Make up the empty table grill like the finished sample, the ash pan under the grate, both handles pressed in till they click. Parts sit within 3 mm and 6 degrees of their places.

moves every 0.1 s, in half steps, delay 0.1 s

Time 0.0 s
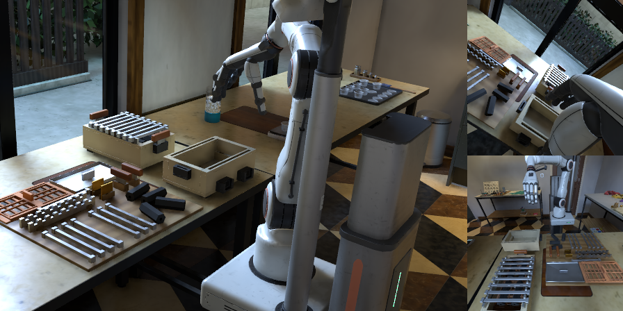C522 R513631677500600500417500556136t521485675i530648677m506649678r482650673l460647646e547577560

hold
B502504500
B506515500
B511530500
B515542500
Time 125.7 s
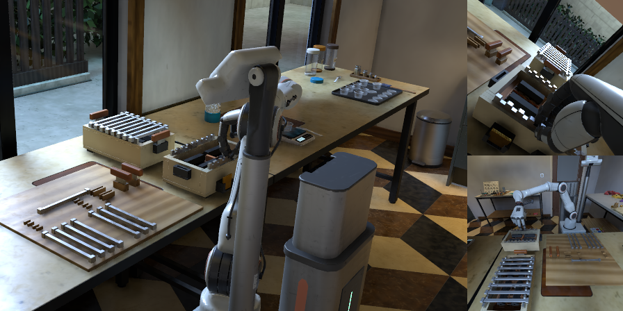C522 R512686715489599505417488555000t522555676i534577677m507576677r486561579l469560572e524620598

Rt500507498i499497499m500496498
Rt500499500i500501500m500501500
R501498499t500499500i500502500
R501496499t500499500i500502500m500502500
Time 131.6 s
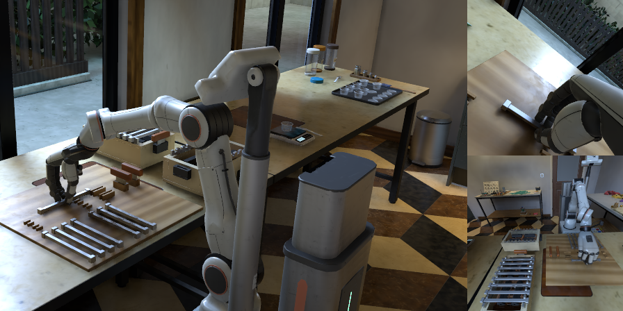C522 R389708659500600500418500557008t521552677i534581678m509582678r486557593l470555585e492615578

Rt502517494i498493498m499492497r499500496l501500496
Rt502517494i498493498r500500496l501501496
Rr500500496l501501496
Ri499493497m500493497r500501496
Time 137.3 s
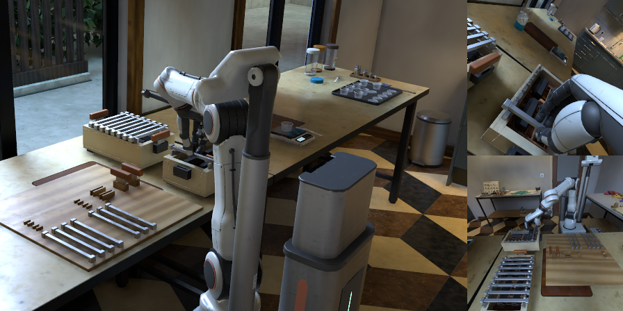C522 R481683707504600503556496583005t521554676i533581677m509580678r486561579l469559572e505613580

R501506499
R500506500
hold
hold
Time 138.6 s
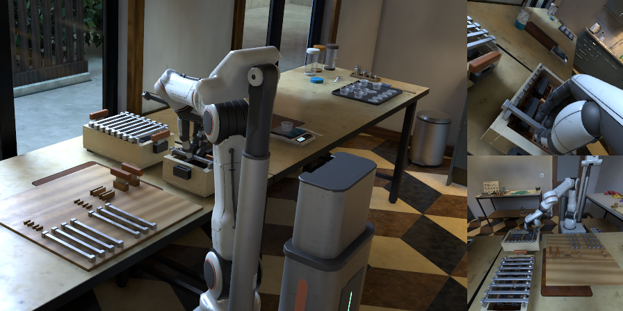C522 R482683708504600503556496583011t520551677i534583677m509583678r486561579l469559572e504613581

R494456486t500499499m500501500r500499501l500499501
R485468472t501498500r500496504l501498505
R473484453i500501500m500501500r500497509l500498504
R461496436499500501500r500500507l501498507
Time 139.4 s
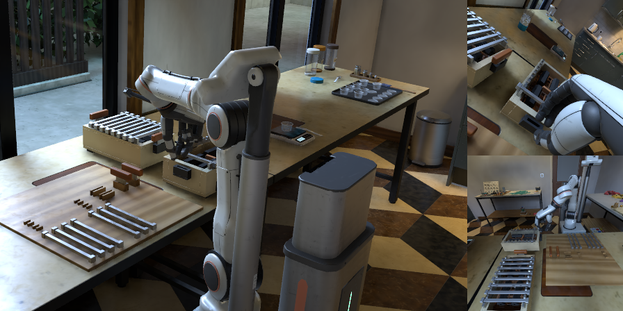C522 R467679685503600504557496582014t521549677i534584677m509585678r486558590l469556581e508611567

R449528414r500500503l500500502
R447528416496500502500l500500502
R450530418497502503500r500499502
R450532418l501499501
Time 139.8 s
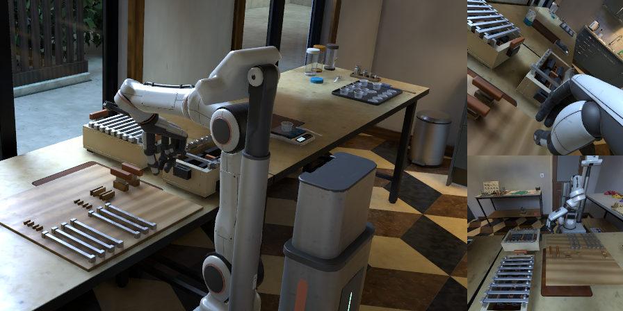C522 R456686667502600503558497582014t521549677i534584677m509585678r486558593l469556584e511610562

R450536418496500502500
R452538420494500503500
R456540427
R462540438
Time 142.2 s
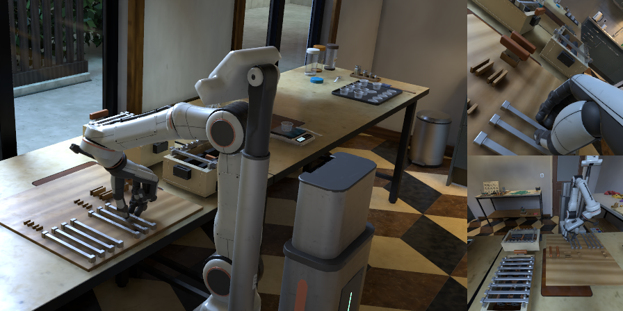C522 R440709643500600500558500581013t521550676i534584677m509585678r486557594l470555584e508610562

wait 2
R500500500t500504500i500497500m500496500
R500502500
Rm500496500
Rt500505500i500497501m500495500
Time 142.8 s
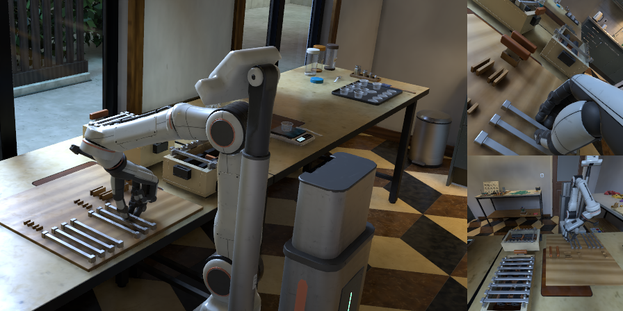C522 R440709643500600500558500581010t521550677i534582677m509581678r486557594l470555584e508610562

Rt500506500i500497501m501500500
R501502501500500500500t501501500i500496500m500501500
Rt501504499i500498499m500498499
Rt501510497i499496498m499495498r500500499l500500499
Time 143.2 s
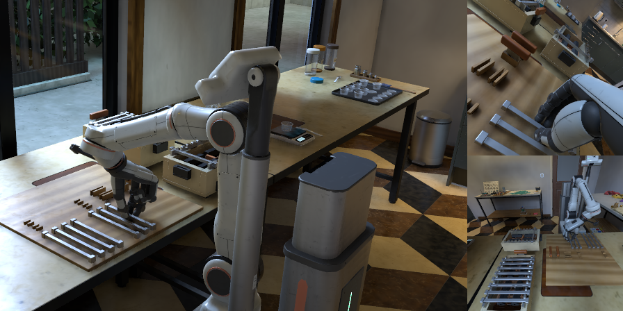C522 R440708643500600500558500581008t521551678i534580679m509581678r486557594l470555584e508610562

Rt502517495i498493498m499492497r500500496l501500496
Rt503521493i498491497m499491497
Rr500500496l501501496
Rr500500496l501501496
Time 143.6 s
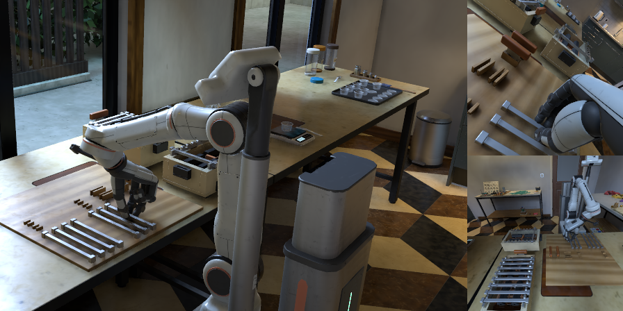C522 R440708643500600500558500581005t521552677i533578678m508579678r486557590l470555581e508610562

R503498500m500492496r500500496
R503478500r500501496l500501497
R504454504r500501496l500501497
R511444518
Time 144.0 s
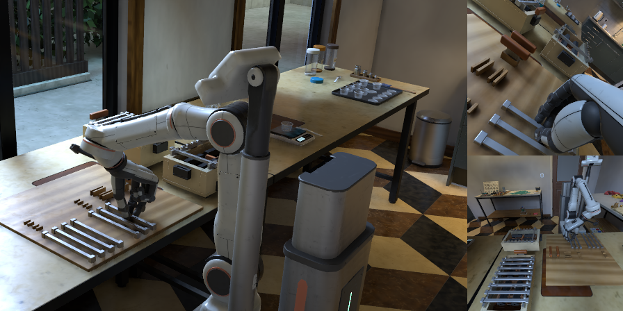C522 R440706643500600500558500581005t521553677i534579678m509579678r486557585l470557577e509610561

R521446533r499501496l500501497
R536450555
R547452573
R553456584t502519494r500502499l500501499
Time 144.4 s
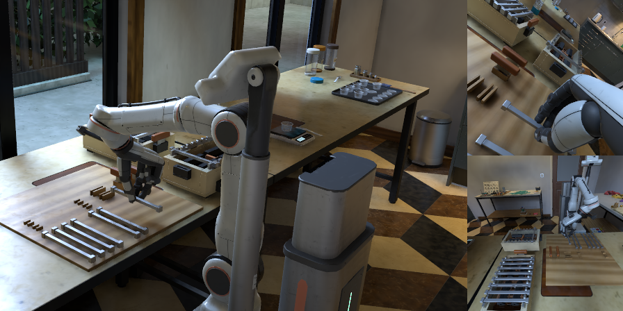C522 R446694652500600500558500581005t521553677i534579678m509579678r486558581l469558573e511610561

R554460586
R556462587
R557464588r499502499
R557468591
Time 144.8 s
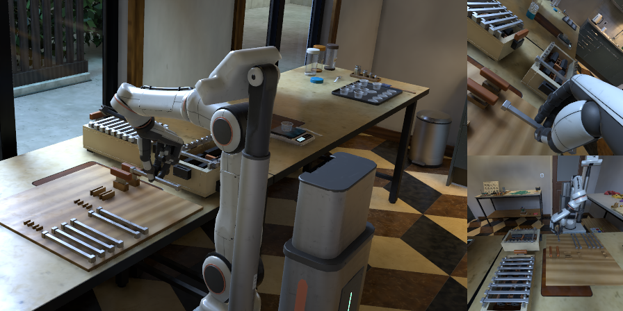C522 R458686671500600499558501581005t521553677i534579678m509579678r486560580l469559573e509610564

R557470591
R556472590
R559474593
R558478590
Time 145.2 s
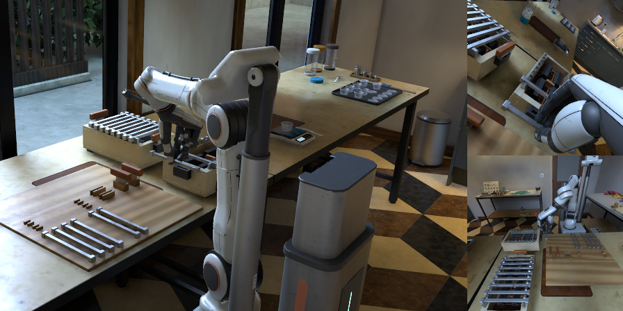C522 R471679691500600499558501581005t521553677i534579678m509579678r485561580l469559572e506611573

R557482588
R550490579
R542500566
R527514544
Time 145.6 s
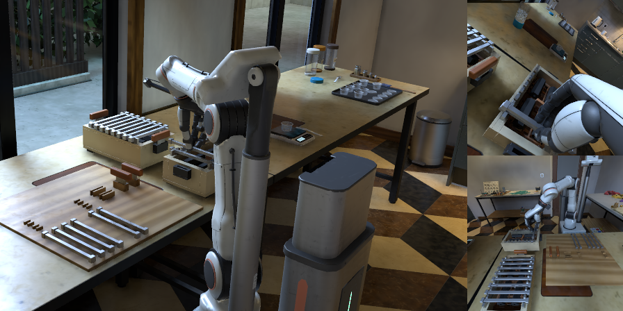C522 R483677709500600499558501581005t521553677i534579678m509579678r485561580l469559572e504614584

R513524521503500500500
R503516506
hold
hold
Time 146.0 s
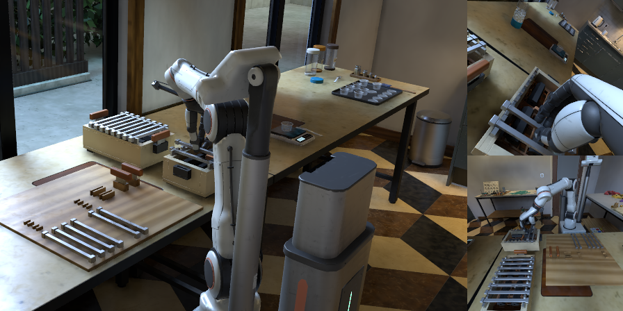C522 R486680714500600500558501581005t521553677i534579678m509579678r485561580l469559572e504615586

R499498499
hold
hold
R500498497
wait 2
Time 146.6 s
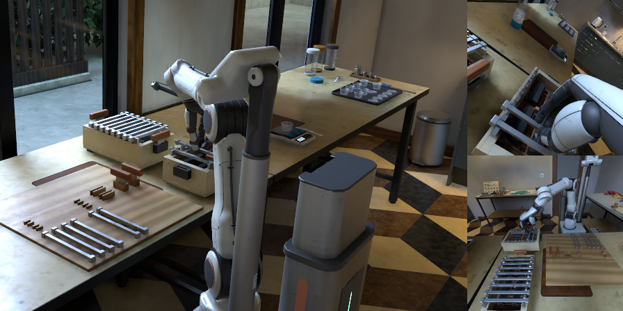C522 R486681714500600500558500581005t521553677i534579678m509579678r485561580l469559572e504615586

hold
R500498497
R501498496500498500500
R503500497
R503504497
R501508499
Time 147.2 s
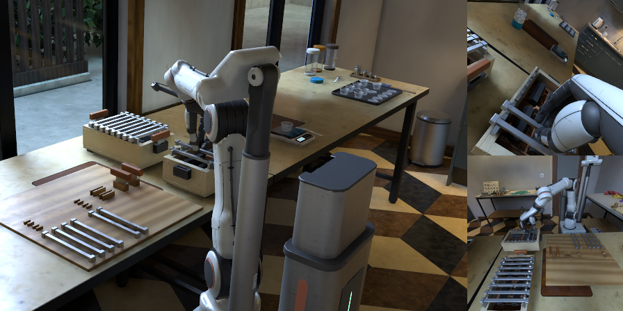C522 R486681713500600500557500582005t521553677i534579678m509579678r485561580l469559572e505615585

R500508497
R500508497
R501506499
R501506499
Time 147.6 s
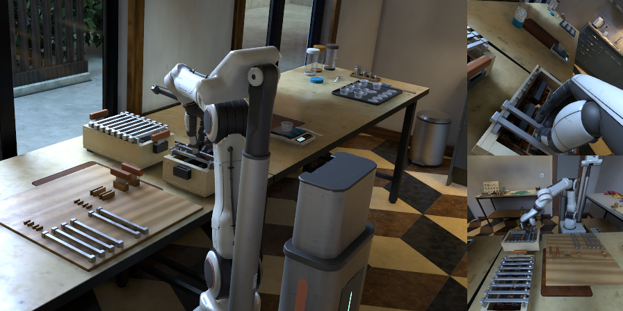C522 R486684713500600500557500582005t521553677i534579678m509579678r485561580l469559572e505615586

R500508497
R500506497
Rt501518494m499490495
hold
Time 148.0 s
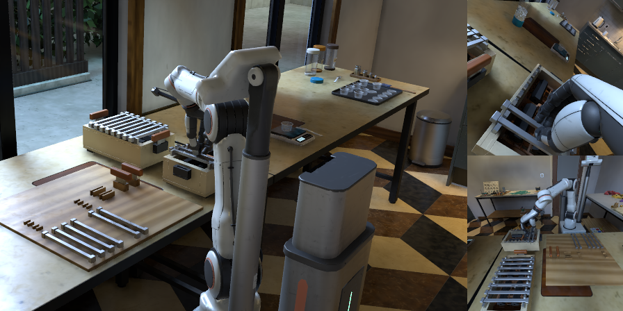C522 R486685713500600500558500582004t521553677i534579678m509579678r485561580l469559572e505615586

hold
R501500499t500509498i499496499m500495498
R501500501t501500500i500500501m501500500
R503500503t500499500i500501500m500501500
R503496503t500499500i500502500m500502500
R503476503t500498500i500503499m499503500
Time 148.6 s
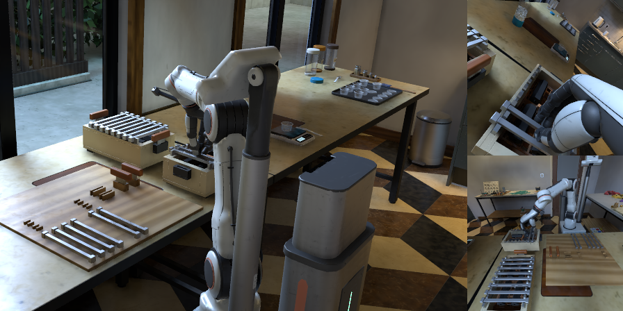C522 R486685714500600500558500582007t521551677i534580679m509580678r485561580l469559572e504615586

R501458499t500498500i500504500m500503500
R494456486t501497499i500504500m500504500r500499502l501498503
R483468471t501498499i500502500r500497509l501496505
R468484449r500499507l501497508
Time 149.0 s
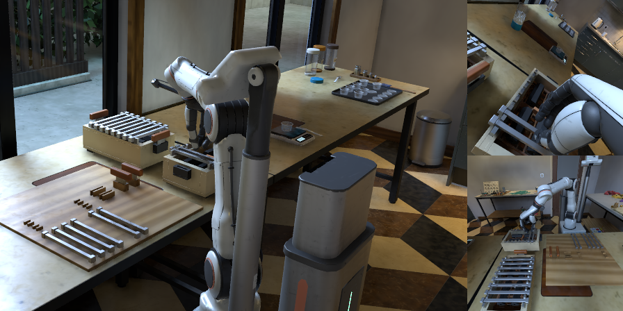C522 R485677711500600500558500582015t521548677i534585678m509585678r486559583l469557575e505614584

R456496429r500499504l500499504
R450504418r500500503l501500502
R446512414500500500500r500500503l501500502
R444516413r500500503
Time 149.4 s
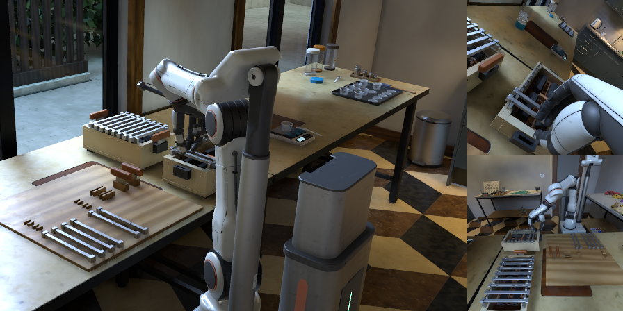C522 R474678695500600501558499582015t521548676i534584678m509585678r486558589l469556580e507611572

R444518410r500500503l501500502
R446520411l500500503
R444524413r500499502
R444526413r500499502
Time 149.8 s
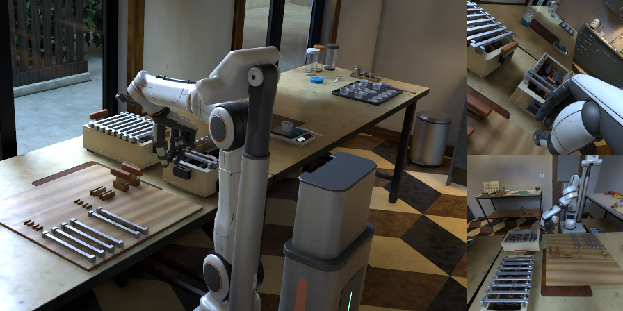C522 R461682676500600502558498582015t521548676i534584678m509585678r486558592l469555584e510610564

R446526411l501500501
R446528414
R446530414
R446534414
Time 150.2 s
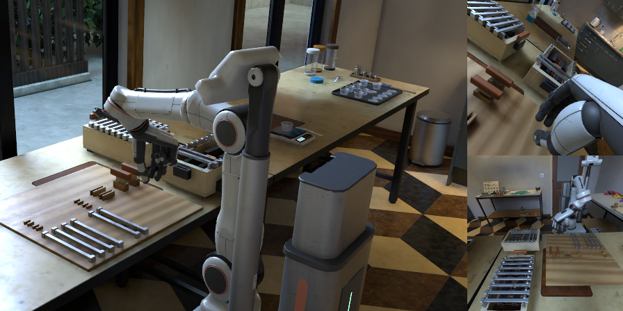C522 R449688657500600502558498582015t521548676i534584678m509585678r486557593l470555585e512610560

R447536416497502500500
R450538421
R456538432
R469534452
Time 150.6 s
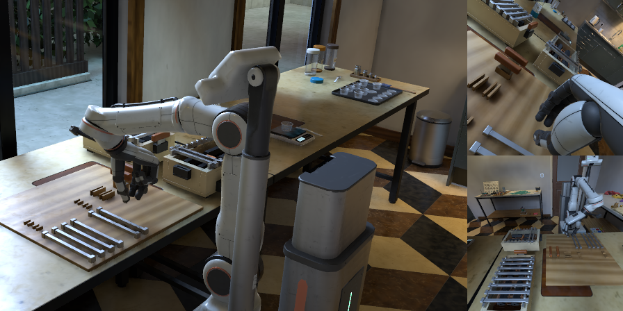C522 R438696640501600502558498581015t521548676i534584678m509585678r486557593l470555585e511610560

R480530468
R492518485
R498506496
hold
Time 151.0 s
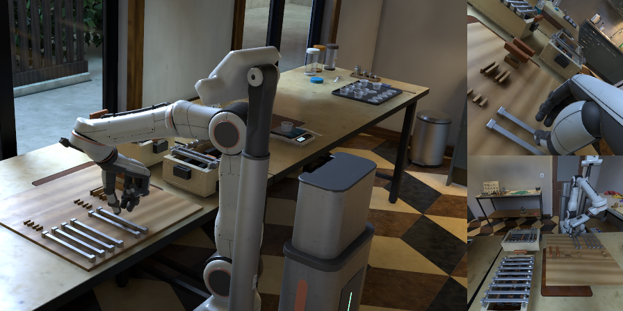C522 R436701636500600501558499581015t521548676i534584678m509585678r486557593l470555585e509610561

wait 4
R501500501
hold
hold
hold
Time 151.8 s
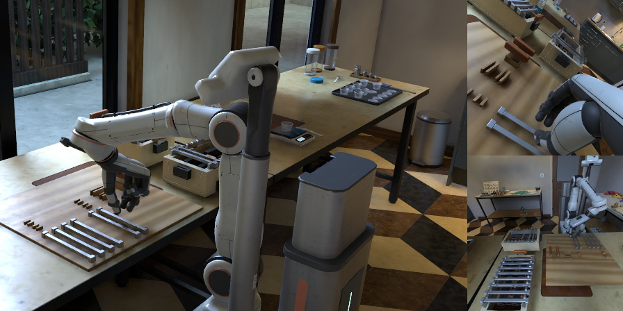C522 R436701636500600501558499581015t521548676i534584678m509585678r486557593l470555585e509610561

R501516499
R501534499
R501538499
R500530500
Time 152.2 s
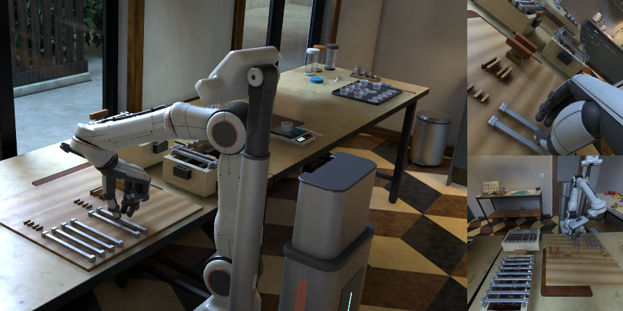C522 R436707636500600501558499581015t521548676i534584678m509585678r486557593l470555585e507610561

R503516500
R503504500499500501500
hold
Rt499499501
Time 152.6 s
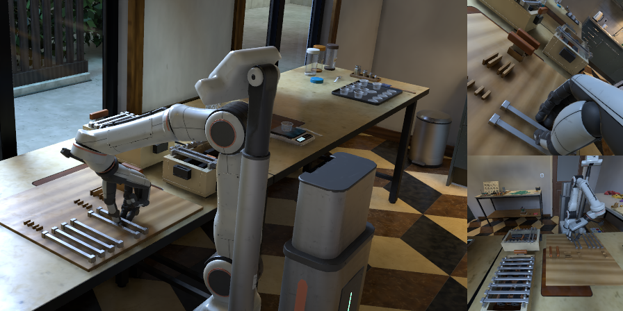C522 R436709636500600500558500581015t522549676i534584678m509585678r486557593l470555585e507610562

Rt499501501i500497500m500497500
Rt500504500i500495500m500494500
R500502500t500505500i500494500
Rt500501500i500494500m500494500
Ri500499500m500498500
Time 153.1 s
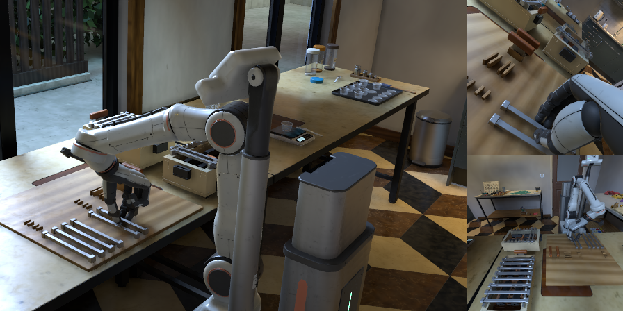C522 R435708636499600500558500581008t521550677i534580679m509580678r486557593l470555585e507610562

Rt500508497i499497498m499497498r500500499l500500499
Rt501515495i499495497m499495496r500500496l501500496
Rt502520494i498492497m499493496
Rr500500496l501501496
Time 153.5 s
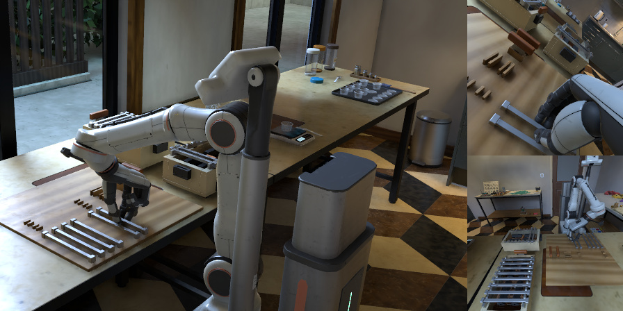C522 R435709636499600500558501581006t521551676i534578678m509578677r486557591l470555582e507610562

Rt502518494r500500496l501501496
Rm500493497r500501496
Rr500501496l501501497
Rr500501496l500501497
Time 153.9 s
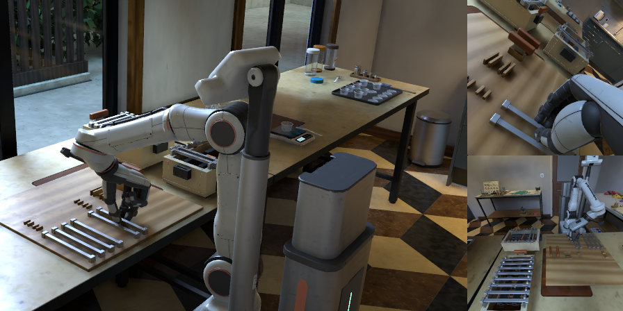C522 R435709636499600500558501581005t521552676i533578678m509578678r486558586l470556578e507610562

R501496501
R501478501r500501496l500501497
R503456503
R508446512
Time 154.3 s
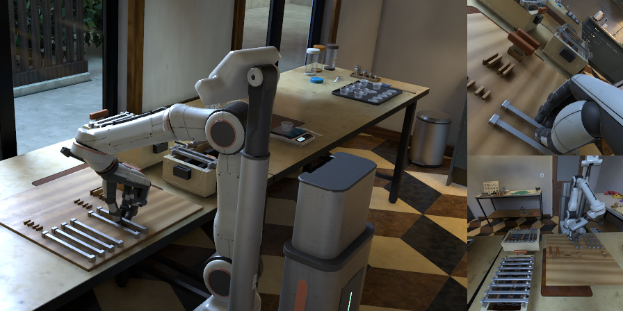C522 R436706636500600500558500581005t522553676i533579678m509579678r486559582l470558574e509610561

R517448526r499502498l500501499
R532454548
R545458566
R551462577
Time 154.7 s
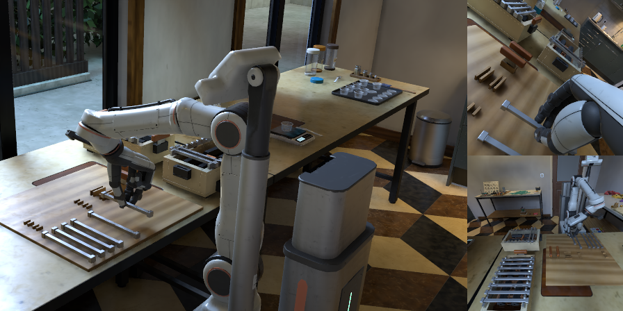C522 R441695644500600500558500581005t522553676i533579678m509579678r486560580l469559573e511610560

R553464582
R554466583
R555468584
R555470584
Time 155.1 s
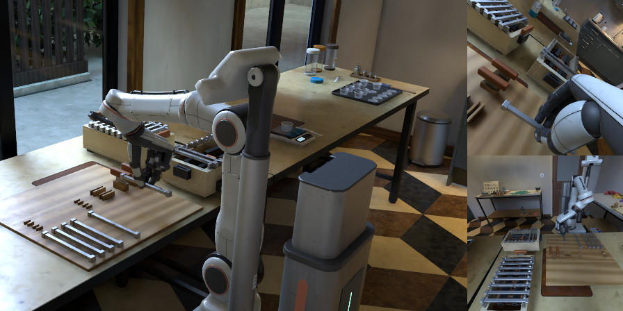C522 R452688661499600499558501581005t522553676i533579678m509579678r486560580l469559573e511610561

R554472586
R554474586
R556476587
R556478587
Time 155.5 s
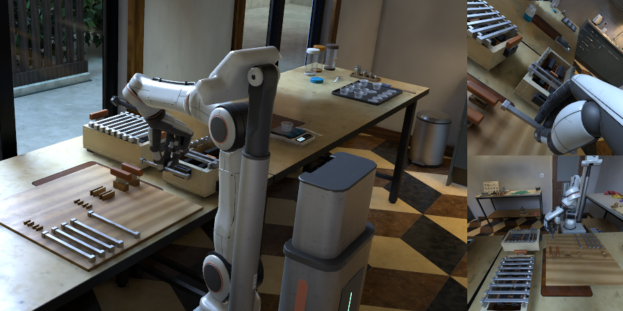C522 R465682680499600499558501581005t522553676i533579678m509579678r486560580l469559573e508611567

R556478587
R556478587503500500500
R556482587
R555486584
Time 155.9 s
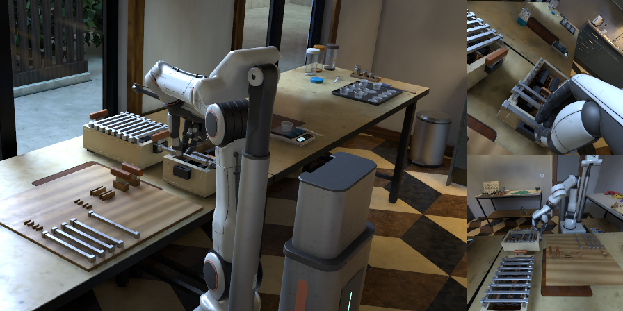C522 R477677699499600499558501582005t522553676i533579678m509579678r486560580l469559573e505612578

R554490583
R547494573
R538504559
R522516535
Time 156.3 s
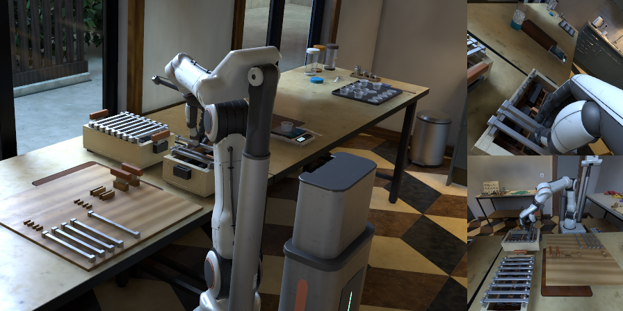C522 R488676716499600499558501581005t522553676i533579678m509579678r486560580l469559573e504616589

R510526515
R500518503
R499504499
hold
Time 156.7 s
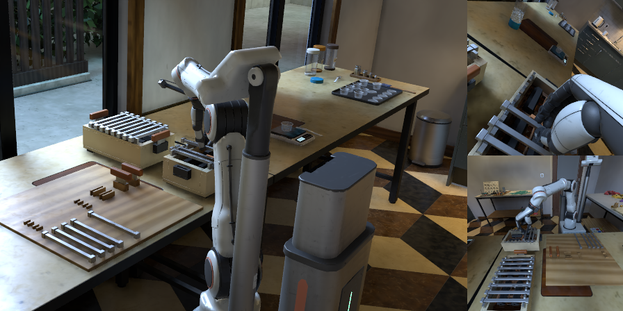C522 R490680719500600500558501581005t522553676i533579678m509579678r486560580l469559573e504616590

hold
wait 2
Rt501516495i499491497r500501499
R500496497
hold
